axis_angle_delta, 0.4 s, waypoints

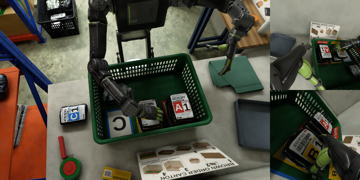R 584 -54 129, 9 -3 -100, 0 100 -3, 96, tips 15 -11 122, 21 116 116, 4 114 120, -13 113 118, -28 110 98. L 412 302 326, -3 -72 -69, -98 -12 17, 96, tips 15 33 110, 21 -126 111, 4 -126 112, -12 -127 108, -29 -120 89. Base. Camera 835 -171 1087, -40 7 -91, 18 98 -1

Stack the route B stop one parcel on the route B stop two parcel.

right position: -0.1 0.4 -2.3; rotation: 0.01 0.18 0.98 2.5; thumb: -0.1 2.9 0.3; index: -0.1 -0.8 0.3; middle: 0.1 -1.2 0.2; ring: 0.1 -1.0 0.3
left position: 0.0 0.0 0.0; rotation: 1.00 0.07 0.06 0.1; thumb: 0.0 0.0 0.0; index: 0.0 0.0 0.0; middle: 0.0 0.0 0.0; ring: 0.0 0.0 0.0; little: -0.1 -0.2 -0.3
base: 0.0 0.0 0.0
